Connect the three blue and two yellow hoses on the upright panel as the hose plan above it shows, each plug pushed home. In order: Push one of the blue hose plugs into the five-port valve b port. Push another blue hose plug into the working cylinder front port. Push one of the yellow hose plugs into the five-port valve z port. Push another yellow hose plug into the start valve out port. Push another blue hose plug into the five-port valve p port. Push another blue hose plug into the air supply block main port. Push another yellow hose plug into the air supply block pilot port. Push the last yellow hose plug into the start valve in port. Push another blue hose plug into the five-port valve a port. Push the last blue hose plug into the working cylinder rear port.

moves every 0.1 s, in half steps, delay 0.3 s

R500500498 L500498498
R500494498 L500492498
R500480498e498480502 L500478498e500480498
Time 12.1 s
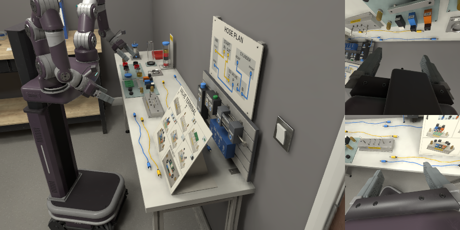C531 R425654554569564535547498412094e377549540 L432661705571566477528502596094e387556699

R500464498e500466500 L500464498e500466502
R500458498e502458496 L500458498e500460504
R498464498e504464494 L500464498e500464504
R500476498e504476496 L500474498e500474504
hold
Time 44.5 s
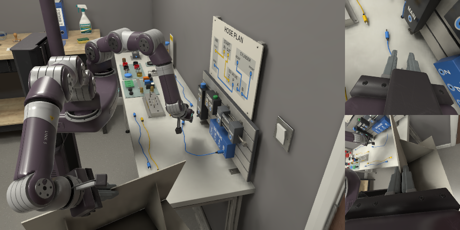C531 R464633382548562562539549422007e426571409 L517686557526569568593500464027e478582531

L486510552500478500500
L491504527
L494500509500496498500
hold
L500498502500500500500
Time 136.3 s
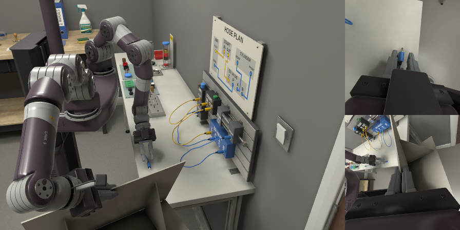C531 R464633382548562562539549422007e426572409 L472703495518568429403501476026e467594533

hold
L497506504
L497512504500500502500
L499514504
L500510502
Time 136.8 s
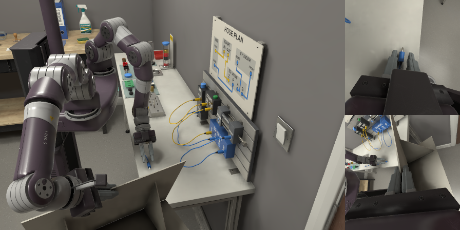C531 R464633382548562562539549422007e426572409 L472704495518568429403501476026e467595533

L500506502
hold
hold
L498498502498498500474
hold
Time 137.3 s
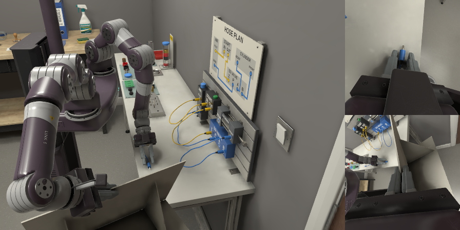C531 R464633382548562562539549422007e426572409 L472707495517568429403500476026e467598533

L500498502500500500500
L500498502
hold
hold
L498476502
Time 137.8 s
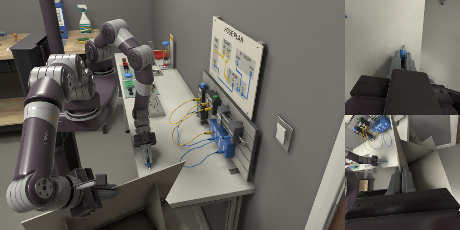C531 R464633382548562562539549422007e426572409 L472707495518568429403500475013e467599533

L500450502
L508428503
L518416503500498500500
L531432506498482500500
L545458508498462500500
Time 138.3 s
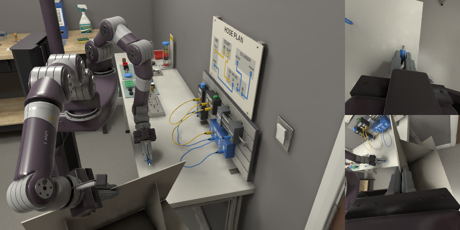C531 R464633382548562562539549422007e426572409 L473700495518568429403500475013e466593534

L557474509498452500500
L565480512500450500500
L570484515500450500500
L570486515500448500500
L568488517500448498500
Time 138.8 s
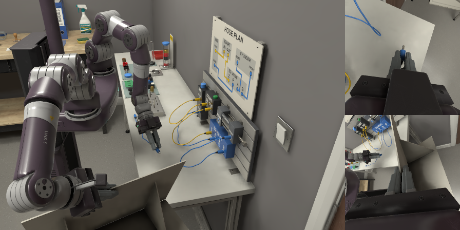C531 R464633382548562562539549422007e426572409 L484687497536568436413499450013e463579535

L568490517500448498500
L568496517502450500500
L568500517502448500500
L566504518500448500500
L563506520500450498500
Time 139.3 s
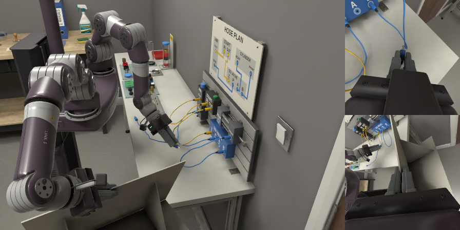C531 R464633382548562562539549421007e426572409 L503685500561568459445499417013e461577531

L563510520500448498500
L562512519500448500500
L560514519500450500500
L558514519500452500500
L552516516500462500500
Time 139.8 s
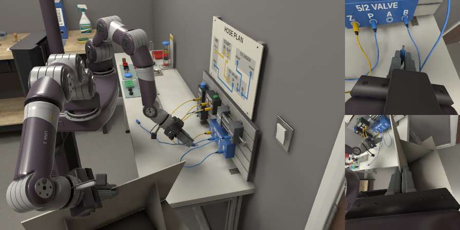C531 R464633382548562562538548421007e426572409 L521687505573568491488500401013e463581526

L548516515500474500500
L544514514500486500500
L538512513
L523508508
hold
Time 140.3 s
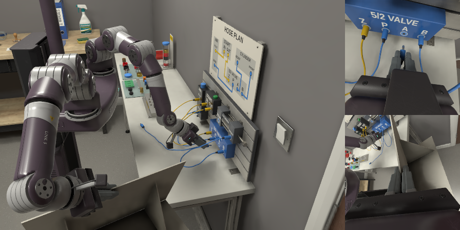C531 R464634382548562562538549422007e426572410 L536692509571569517523500403013e469590522

hold
hold
hold
hold
L497498504
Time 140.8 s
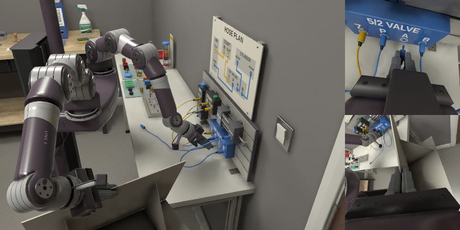C531 R464633382548562562539549422007e426572409 L540693510571568517523500403013e472594523

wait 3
L507496505498500498500
L517494509
L519496510
L515498507500500498500
L511498506
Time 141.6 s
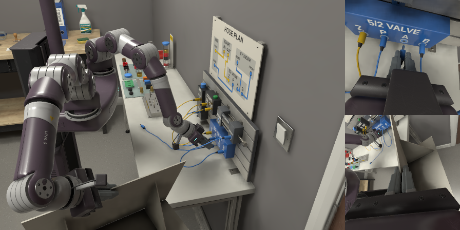C531 R464633382548562562539549422007e426572409 L541693510571568517523500403013e472594524

L511496506
L513496506
L515496507
L511498506
hold
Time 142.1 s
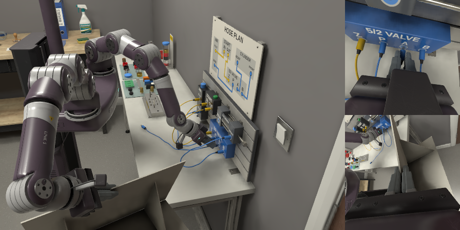C531 R464633382548562562539549422007e426572409 L545693511571568517523500403013e474595525

hold
hold
L515496507
L521496508
L527494509
L529494509
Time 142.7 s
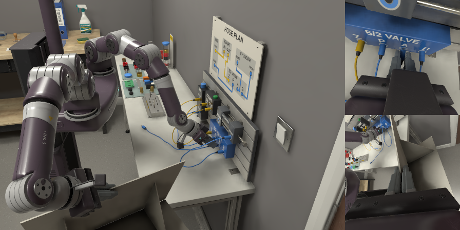C531 R463633382548562562539549422007e426572410 L545693511571568517523500403013e475595526

hold
hold
L521496508
hold
hold
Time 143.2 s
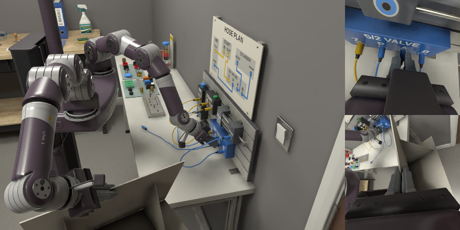C531 R463633382548562562539548422007e426571410 L547693512570569516523500403013e476596527

L513496506
L505496505
L498498502
L492498501
hold
L491498502
hold
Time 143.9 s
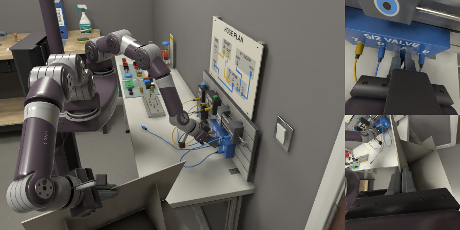C531 R464633382548562562539549422007e426571410 L547693512571568517523500403013e475596526

hold
L493498503500500500514
L497498504
hold
hold
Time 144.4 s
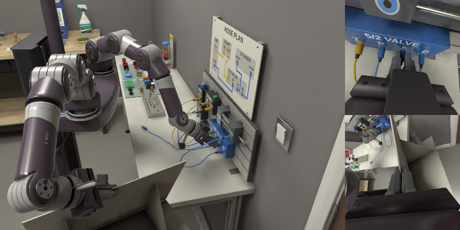C531 R464634382548562562539549422007e426572409 L547693512572567517523499403013e475596526

hold
hold
hold
hold
L480480498
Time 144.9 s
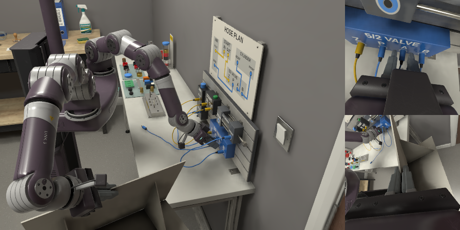C531 R464633382548562562539549422007e426572409 L547693512572567517523500403027e475596526

L463462493498498500500
L454440496498490498500
L453426502500480500500
L456410506500466500500
L459402513500456500500
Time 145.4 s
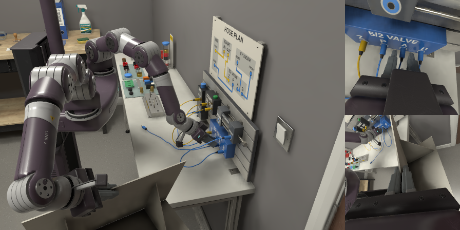C531 R464633382548562562539549422007e426572409 L543689511572567517524499403027e473591525

L451404522500452502500
L444412530500450502500
L435430545502448502500
L424450559502448502500
L416472570500450502500
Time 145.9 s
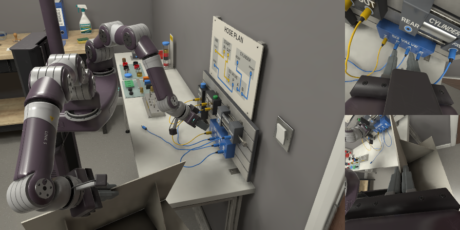C531 R464634382548562562539549422007e426572409 L532666513564567537552498414027e464573522

L413488577500450500500
L410496579502450500500
L410500579502452502500
L408498579500452502500
L411500577500452502500
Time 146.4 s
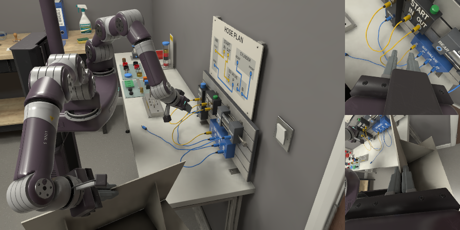C531 R464633382548562562539549422007e426572409 L512655529541568561584498445027e459562525

L411508575502452502500
L414518572502450502500
L421538563500448502500
L432560551500448502500
L442582540500448502500
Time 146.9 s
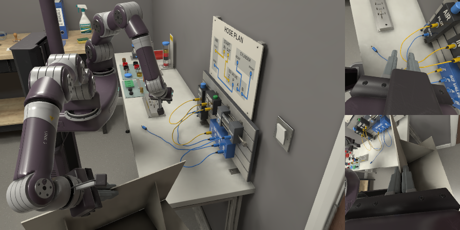C531 R464633382548562562539549422007e426572409 L488656549512568573599499485027e458557531

L456592529500452500500
L462598521498454500500
L464594520498458500500
L471574515498466500500
L480550511498478500500
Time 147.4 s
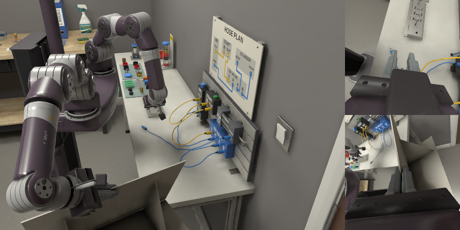C531 R464633382548562562539549422007e426572409 L472673561478567571595499531027e468569533

L489526506498488500500
hold
hold
hold
L494514509498492500500
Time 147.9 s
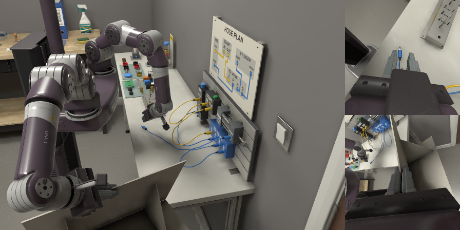C531 R464633382548562562539549422007e426572409 L465691564459567562583500555027e477585536

L489530518498484498500
L486538520498482498500
L487540518498486500500
L490536512
L492528509498498500500
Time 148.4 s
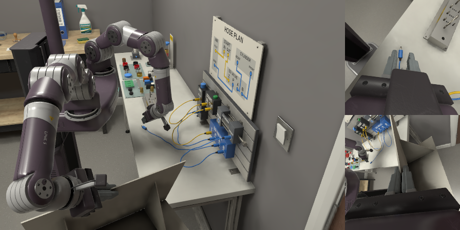C531 R464633382548562562539549422007e426572409 L464694566456568559580499561027e479587538

L495516503
hold
hold
hold
L497506504
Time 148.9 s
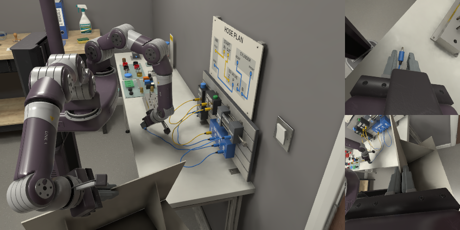C531 R464634382548562562539549422007e426572409 L462703568452568555575500566027e482595541

L497514504500498498500
L497516504
L500512502
L500506502
L498502502
hold
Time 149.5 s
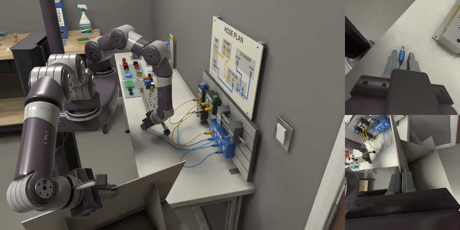C531 R464633382548562562539549422007e426572409 L462705568452568555575500567027e482597541

hold
L500498502500500500473
hold
hold
L498500502
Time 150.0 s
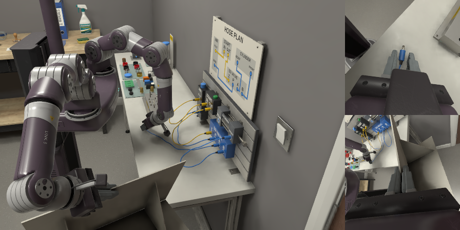C531 R464633382548562562539549422007e426572409 L462706568452569555575500567027e482598541

hold
hold
L498478502
L498452502
L500426500
L502410500500502502500
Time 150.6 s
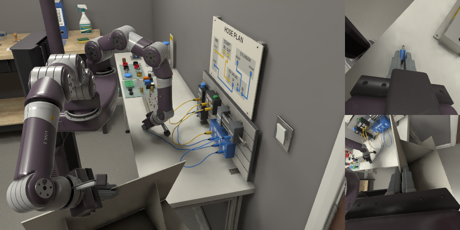C531 R464633382548562562539549422007e426572409 L462706568452568555575500567013e482598541

L511410496502516502500
L520418491502532502500
L527422487502544500500
L531422485502548500500
L533422484502548502500
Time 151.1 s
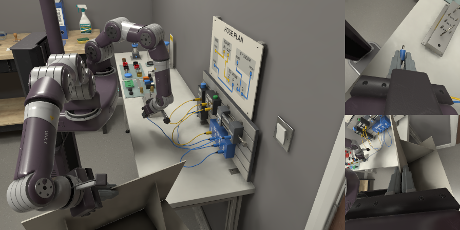C531 R464633382548562562539548421007e426572409 L464685567457569558580500560013e478580541

L536424482500550502500
L541432477500550500500
L546440472502548500500
L553452465502550500500
L558464460500550500500
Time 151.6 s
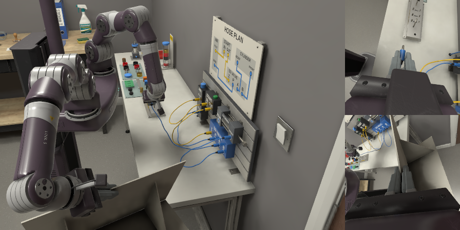C531 R464633382548562562539549422007e426572409 L473665562486570570598500520013e465561536

L563476455500550500500
L568486451500550498500
L571494448498550498500
L573498444498550500500
L574500442498550500500
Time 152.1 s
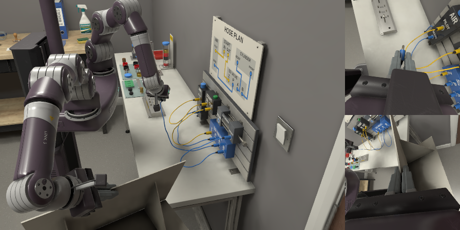C531 R464633382548562562539549422007e426572409 L489655551517569570597501475013e456554534

L574500442498550498500
L572498442498550498500
L570498442498552500500
L565500443498552500500
L560504448498550500500
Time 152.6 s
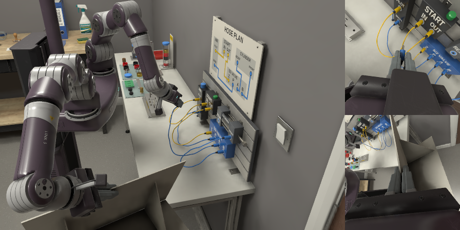C531 R464633382548562562539549422007e426572409 L509655536546570555576501435013e456556531

L560512450498546500500
L560522450498544500500
L554532463498538498500
L546538482498530498500
L541532499496516499500
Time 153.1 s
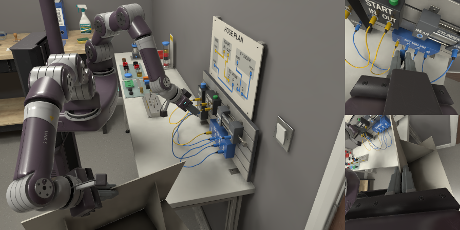C531 R464633382548562562539548421007e426572409 L526657520565571529540501408013e459558531

L535520508498506500500
L521510510
hold
hold
hold
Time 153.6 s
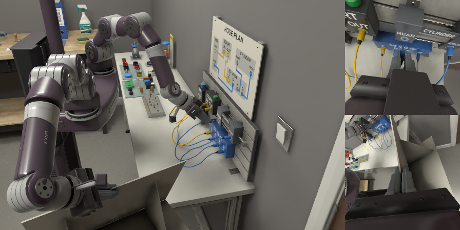C531 R464633382548562562539549421007e426572409 L538665517569570517523500403013e467566532

L509496506498500498500
L521496508499498496500
L523498508
L517498507500500498500
L515496505
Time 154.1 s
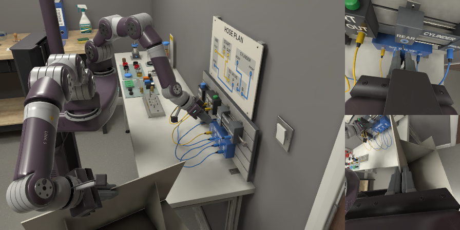C531 R464633382548562562539549422007e426572409 L540665518570570517523500403013e468567532

L517496507
hold
L509498506
L507498505
hold
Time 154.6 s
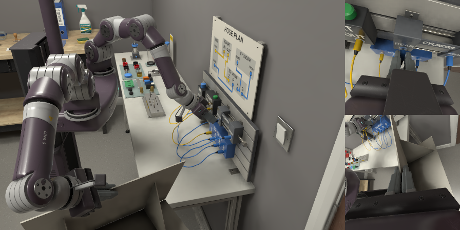C531 R463633382548562562539548422007e426572409 L544665518570570517524500403013e470569533

hold
L513498506
L521496508
L524496511500500498500
L528496511
L523498508
hold
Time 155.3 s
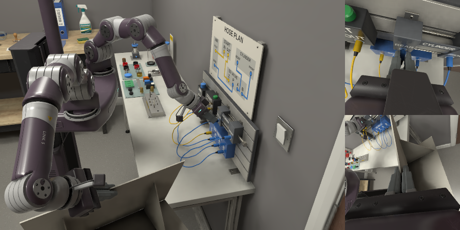C531 R463633382548562562539548422007e426572410 L545665519569570517524500403013e471569534

hold
hold
L513496506
L505496505
L498498502
L492498501
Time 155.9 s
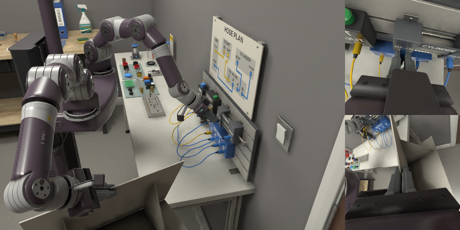C531 R463633382548562562539548422007e426571410 L545665519569571516523500403013e471569534

hold
hold
hold
L495498503500500500513
L498498502
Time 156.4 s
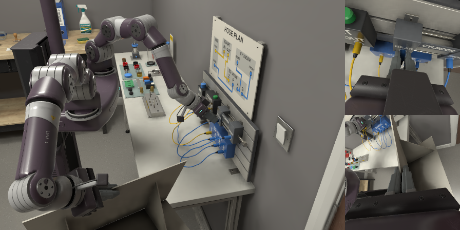C531 R464633382548562562539549422007e426572410 L545665519570569517524500403013e470569534

hold
hold
L499498504498500500500
hold
hold
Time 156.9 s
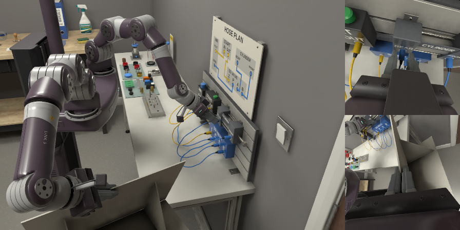C531 R464633382548562562539549422007e426572409 L545665519570569517523500403026e470569533

hold
R506498523502488500500 L480482498
R518500546502474500500 L460466495
R530500567504464503500 L442458497500502500500
R537500578504458503500 L427460509500504500500
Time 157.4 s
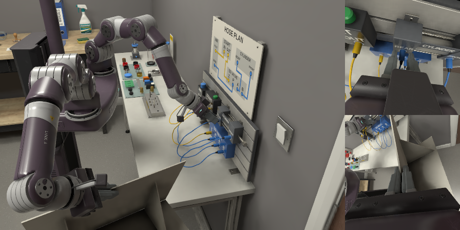C531 R464633382548562562539549422007e426572409 L545665519570569516523499403026e471569534

R539502585504452503500 L422470535500506500500
R537502586504452501500 L424482559500506500500
R537502586504452501500 L433490579502506500500
R535502586506452503500 L441496589502508500500
R531502585506452503500 L446500596500508500500
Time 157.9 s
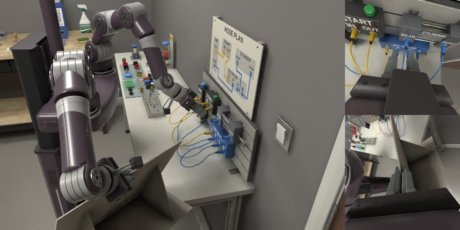C531 R472635399522562575562551440007e439569414 L530656520571569514520499402026e460557536

R525504586504456503500 L450500597500508500500
R520504589502460502500 L448500596502506500500
R517502595504464503500 L445500598502506500500
R514502598504472501500 L447500598500508500500
R510504601502480500500 L448500596500508500500
